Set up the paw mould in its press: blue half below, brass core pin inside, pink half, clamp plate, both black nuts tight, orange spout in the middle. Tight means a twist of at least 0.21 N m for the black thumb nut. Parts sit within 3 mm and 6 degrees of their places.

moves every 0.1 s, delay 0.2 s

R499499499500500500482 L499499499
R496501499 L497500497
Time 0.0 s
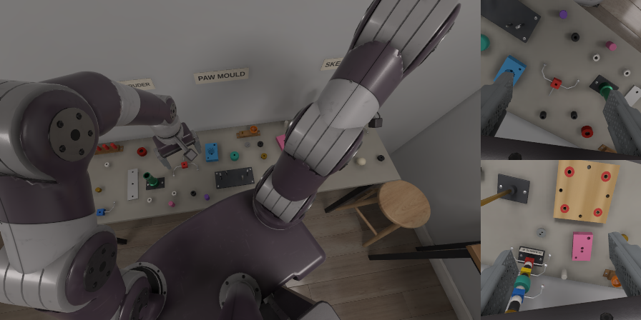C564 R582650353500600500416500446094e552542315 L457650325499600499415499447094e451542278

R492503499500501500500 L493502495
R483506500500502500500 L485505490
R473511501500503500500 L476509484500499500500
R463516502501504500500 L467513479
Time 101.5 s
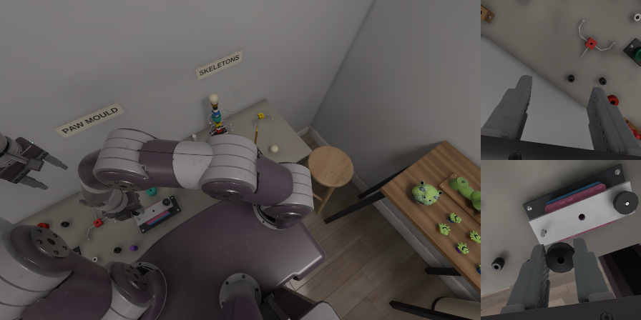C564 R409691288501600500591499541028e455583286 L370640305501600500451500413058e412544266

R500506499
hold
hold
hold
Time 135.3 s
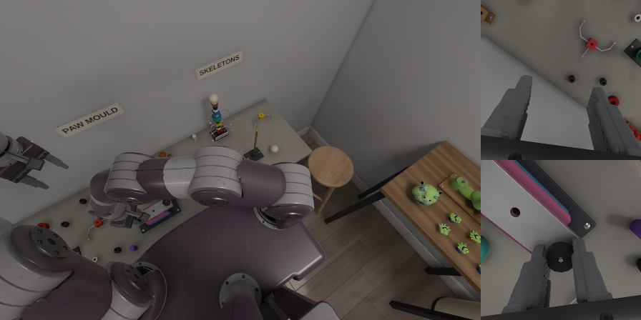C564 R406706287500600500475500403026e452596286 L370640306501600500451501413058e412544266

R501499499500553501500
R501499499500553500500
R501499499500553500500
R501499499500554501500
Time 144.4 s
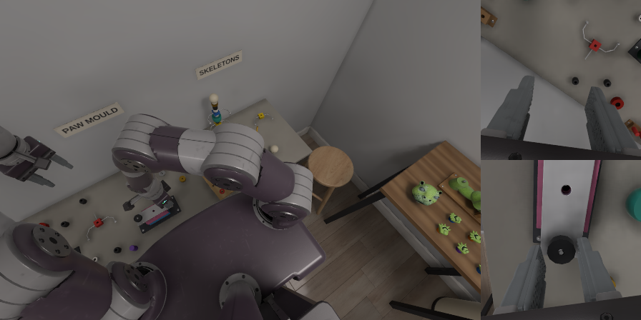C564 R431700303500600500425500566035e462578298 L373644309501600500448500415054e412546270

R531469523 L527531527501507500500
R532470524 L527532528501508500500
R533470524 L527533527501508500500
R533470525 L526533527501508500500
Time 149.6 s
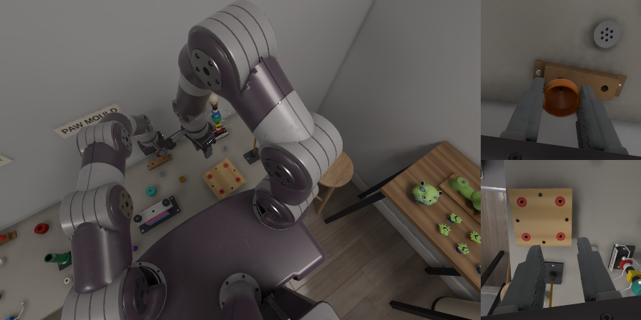C564 R471660334500600500425500566035e500544308 L414705357500600501416500446035e426598309

L503478452
L503484447
L503487446
L503487446
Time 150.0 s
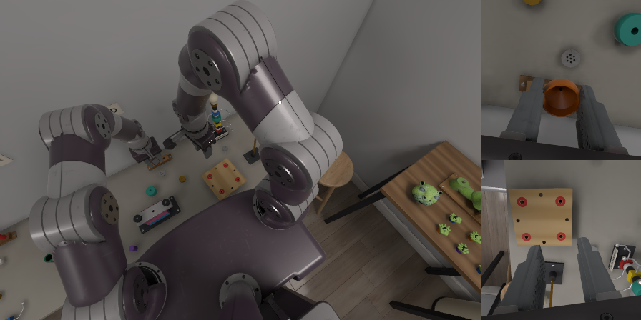C564 R471660334500600500425500566035e499544308 L415696339500600501416500446035e425579303

L502487447
L503487446
L503487446
Re500501500 L503489449e494481484
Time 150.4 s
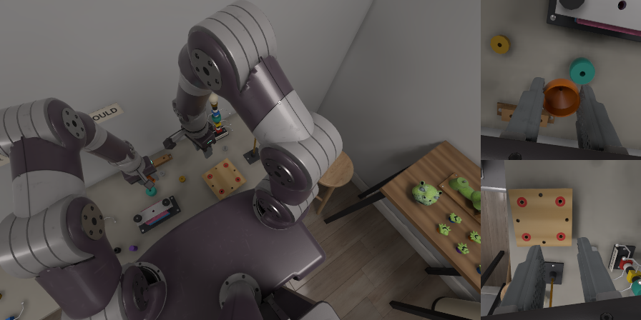C564 R471660334500600500425500566035e499544308 L416690316500600501416501446035e424567293

L502496456e493490489
R500500500 L502503466e493499491
R500500500e501502499 L501508481e496506495
Re498498501 L500509492500499500500
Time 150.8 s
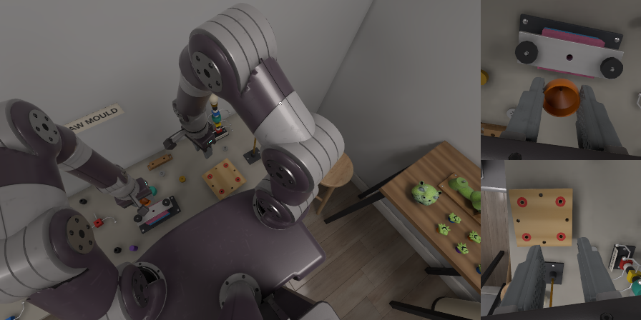C564 R471660335500600500425500566035e500545308 L417688297500600500416500446035e421562288

hold
L501501499
L501500499
hold
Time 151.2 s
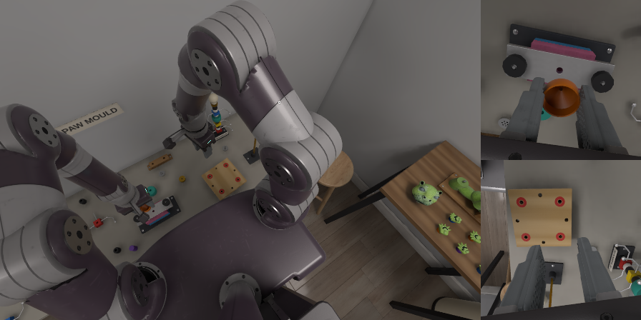C564 R471660335500600500425500566035e499544308 L417691295500600500416500446035e420564288

hold
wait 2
L501500500
hold
L501499500
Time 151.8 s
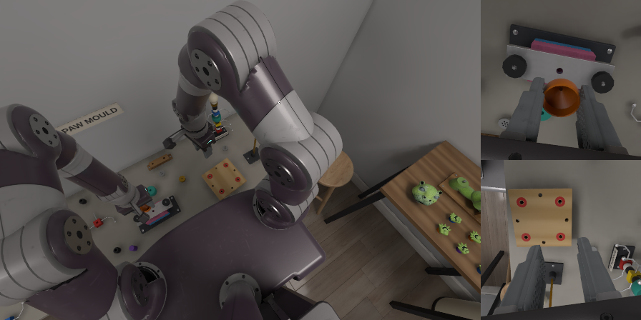C564 R471660335500600500425500566035e499544309 L417691295500600500416500446035e420565288

hold
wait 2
Re500499500 L501503499e502504497
L501507499
L501511499
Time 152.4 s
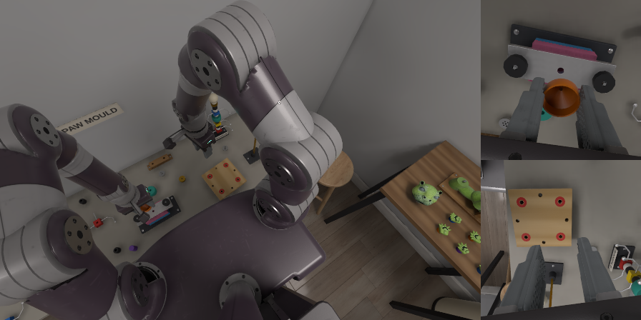C564 R471660335500600500425500566035e499544309 L417691296500600500416500446035e421565288

L501514499
L501513500
L501510500e497510509
Re499500500 L501508499e496508510
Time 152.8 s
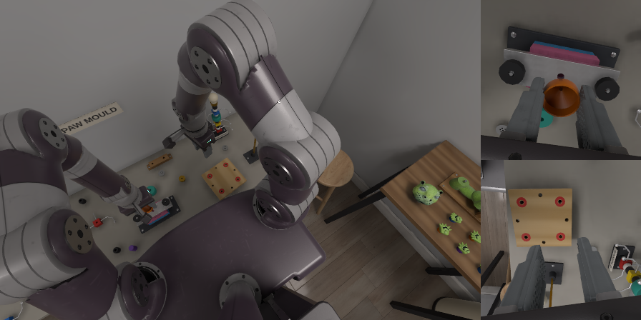C564 R471659335500600500425500566035e499544309 L417696295500600500416500446035e420570290

L500506499e496507507
L500504498e498504502
Le499501500
hold
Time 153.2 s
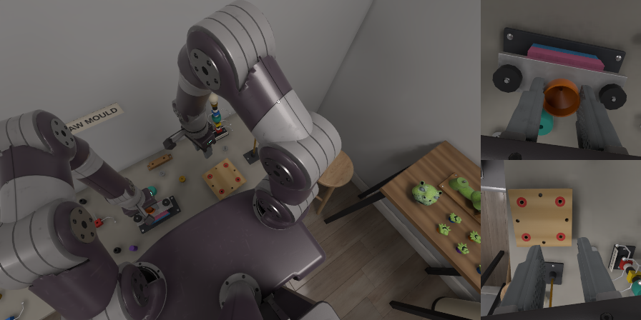C564 R471660335500600500425500566035e499544309 L418701295500600500416500446035e418574293

hold
L501502500
L501505500
L501506499
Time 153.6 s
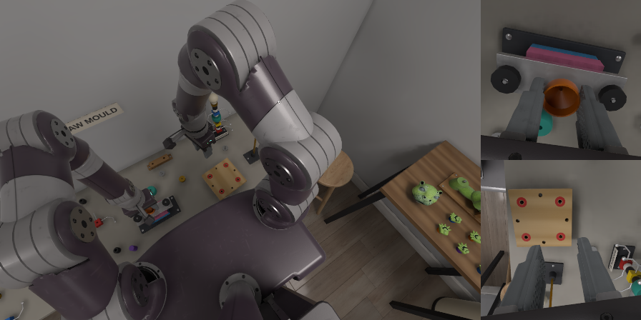C564 R471660335500600500425500566035e499544309 L417701296500600500416500446035e418574293

L500505499
L501504499
hold
hold
